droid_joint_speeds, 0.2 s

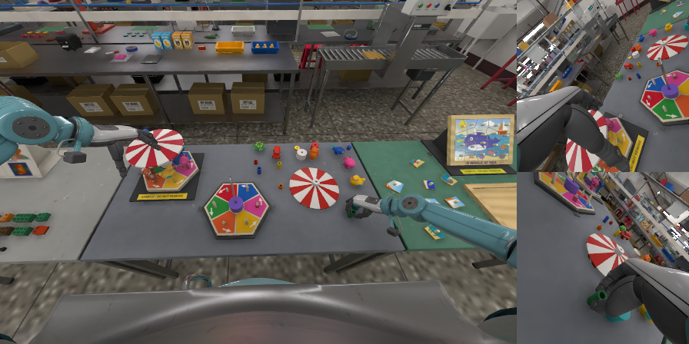R joints 22 63 -57 77 109 -23 -59, 388 -402 33, 0 0 -100, 79 61 0, 14, tips 15 33 125, 21 63 126, 4 61 126. L joints 48 74 -45 113 78 -59 4, 452 331 322, 0 0 -100, -87 50 0, 96, tips 15 12 123, 21 -106 124, 4 -106 125. Torso joints 450. Base. Camera 104 -2 699, 61 -2 -79, -3 -100 0

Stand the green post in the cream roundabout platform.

[0.00, 0.01, 0.00, 0.01, -0.01, 0.00, 0.01, 1.00, 0.002, 0.039, -0.010, 0.000, -0.009, -0.006, 0.000, -0.013, -0.003, 0.00, 0.00, 0.00, 0.00, 0.00, 0.00, 0.00, 0.00, 0.000, 0.000, 0.000, 0.000, 0.000, 0.000, 0.000, 0.000, 0.000, 0.000, 0.000, 0.000, 0.00]
